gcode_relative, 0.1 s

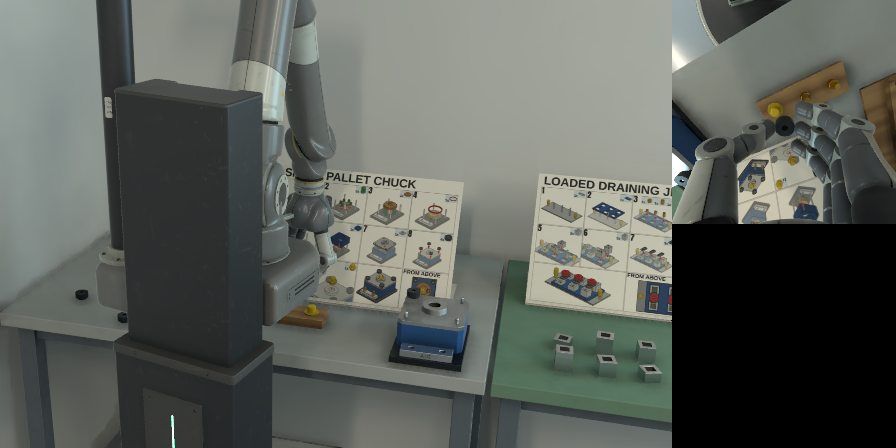R 365 46 863, 1 2 -100, 28 96 2, 25, tips 0 -24 175, 30 21 177, 0 24 178, -30 22 178. Base. Camera -1125 -732 1575, 85 41 -34, 44 -90 3

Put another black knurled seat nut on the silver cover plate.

G91 G1 X-0.6 Y-22.0 Z2.2 A-0.2 B0.2 C6.1 S9.8
